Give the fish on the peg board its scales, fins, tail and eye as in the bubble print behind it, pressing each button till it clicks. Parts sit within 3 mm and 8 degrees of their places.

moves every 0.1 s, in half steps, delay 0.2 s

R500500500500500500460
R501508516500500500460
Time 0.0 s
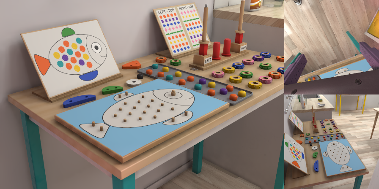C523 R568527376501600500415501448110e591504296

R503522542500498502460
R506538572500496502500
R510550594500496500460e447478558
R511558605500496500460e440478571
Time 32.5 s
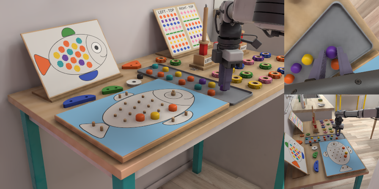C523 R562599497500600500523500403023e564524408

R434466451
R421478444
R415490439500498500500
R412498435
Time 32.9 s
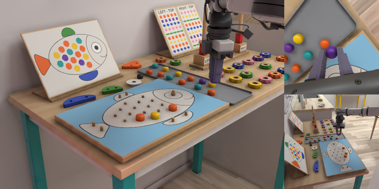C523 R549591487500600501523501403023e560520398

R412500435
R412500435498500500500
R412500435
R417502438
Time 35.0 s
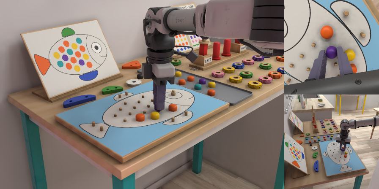C523 R510600458500600500524500403023e554527381

R500512500
R500516500
hold
hold
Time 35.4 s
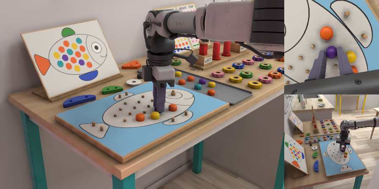C523 R510601458500600500524500403023e554528381

R498502500
hold
hold
hold
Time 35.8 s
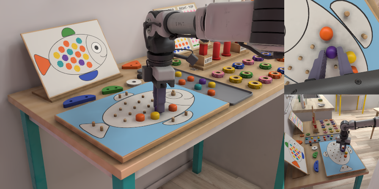C523 R510601458500600500523500403023e554528381

R500500500
hold
hold
hold
R500500500500500500510
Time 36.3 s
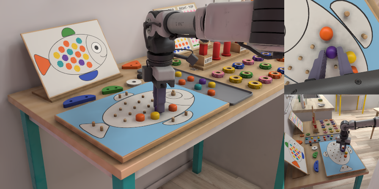C523 R510601458500600500523500403023e554528381

R500500500500500500508
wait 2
R500494500
R500474500
R502456504500498500500
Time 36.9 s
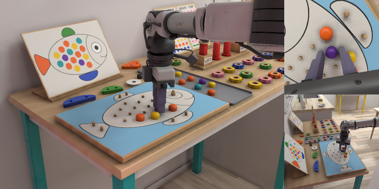C523 R510601458500600500523500403031e554527381

R519458516500492500500
R539470535500486500500
R558482551500480500500
R571490562500474500500
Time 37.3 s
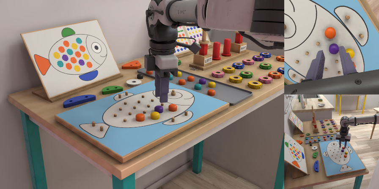C523 R514593462500600500529500404031e555523382

R582494570500472500500
R586498573500470500500
R588500573500470500500
R584502571502470500500
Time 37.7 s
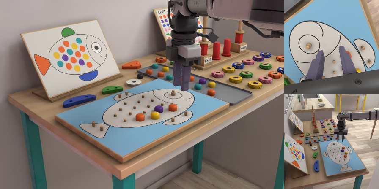C523 R531591476500600500548500412031e557521391

R578504566502472498500
R569510559500476498500
R552518546500482500500
R537520531502488500500
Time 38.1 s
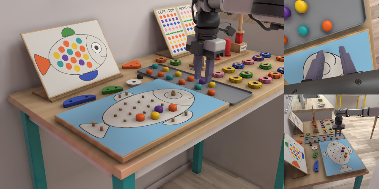C523 R547592491500600500565500424031e562521403

R517514515502494500500
hold
R500500500
R500498500500500500500
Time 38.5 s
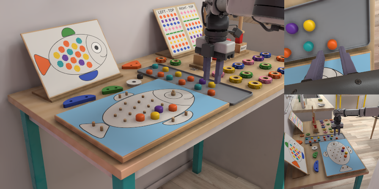C523 R552595495500600500569500428031e563522407

R500504500
R502522500
R502540498
R502540498
R500530500
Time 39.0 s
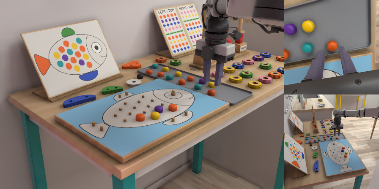C523 R553600495500600500569500428031e563525407

R500520500
R500514500
hold
hold
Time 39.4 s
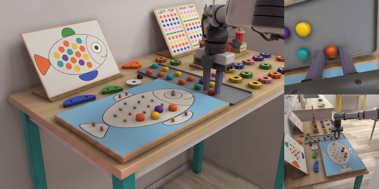C523 R553605495500600500569500428031e563527407

R500498500500500500469
hold
hold
hold
hold
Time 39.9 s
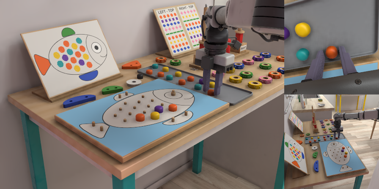C523 R553605495500600500569500428023e563527407

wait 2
R500488500
R500466500
R487452491
R470450478
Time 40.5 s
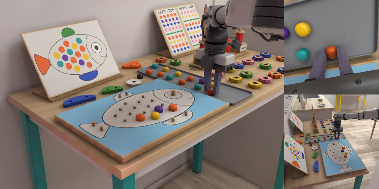C523 R553603495500600500569500428023e563525407

R449458464
R434468451
R421480442
R415490437
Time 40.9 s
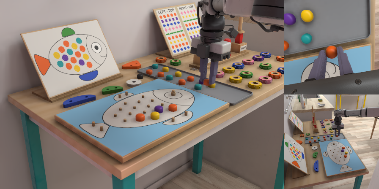C523 R545593489500600500569500428023e560521400

R412498435
R413500437
R413500437
R412500435
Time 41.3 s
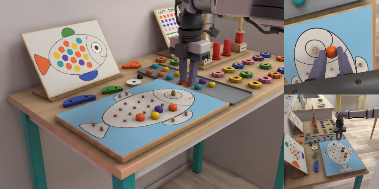C523 R527591475500600501569500428023e557521390

R417502438
R423502446
R438504457498500502500
R455504467
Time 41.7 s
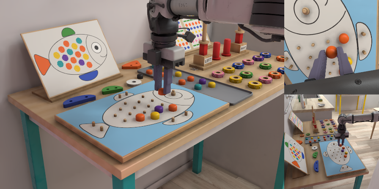C523 R509591462500600501569500428023e555523385

R472504480
R487502491
hold
R502500500
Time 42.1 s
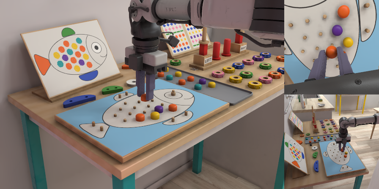C523 R500592456500600500569500428023e555524385

hold
hold
R500512500
R500528500
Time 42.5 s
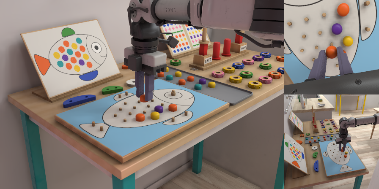C523 R500592455500600500569500428023e555524385

R500536502
R500530502
R502522500
R502514500
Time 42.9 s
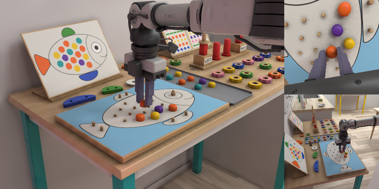C523 R500597456500600500569500428023e555527385

R500512500
R500512500
R500512500
R500514500
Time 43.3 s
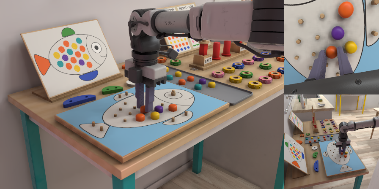C523 R500601455500600500569500428023e555529385

R500516500
R500516500500500498500
hold
hold
